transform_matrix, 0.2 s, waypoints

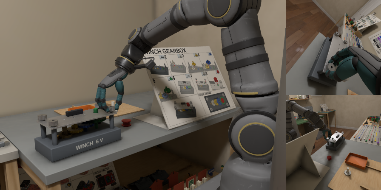R 445 92 102, 0 -1 -100, 25 97 -1, 18, tips 12 24 104, 20 55 105, 6 54 105. Base. Camera -160 508 290, 73 -65 -20, -67 -75 -1
matrix: -0.969 0.247 0.005 0.445 0.247 0.969 -0.008 0.092 -0.006 -0.006 -1.000 0.102; gripper: 0.018; thumb: 0.012 0.024 0.104; index: 0.020 0.055 0.105; middle: 0.006 0.054 0.105
base: 0.000 0.000 0.000

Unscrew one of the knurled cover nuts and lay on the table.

matrix: -0.376 0.927 -0.010 0.444 0.927 0.376 -0.001 0.092 0.002 -0.009 -1.000 0.102; gripper: 0.024; thumb: 0.013 0.023 0.103; index: 0.020 0.058 0.105; middle: 0.006 0.057 0.105
base: 0.000 0.000 0.001
